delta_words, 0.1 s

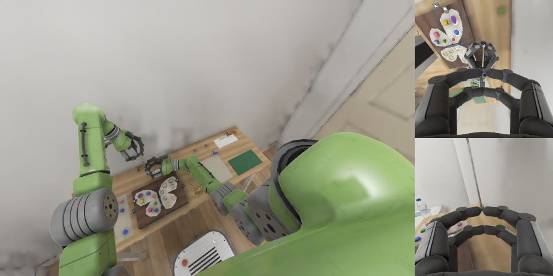R -339 690 365, -99 0 -11, -11 14 98, 3, tips 18 -12 132, 18 7 131, -18 6 130, -18 -6 130. L -321 549 370, 28 96 7, -24 0 97, 8, tips 18 13 131, 18 -11 131, -18 -5 130, -18 6 129. Base. Camera 802, 0 76 65, 100 0 0

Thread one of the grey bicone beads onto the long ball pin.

R right 0 tipaway 0 close 3t500508496i500486490m500489494r500512493 L right 4 down 1 away 1 tipaway 0 close 8t500493496i500513492m500510494r500490494 B500500500
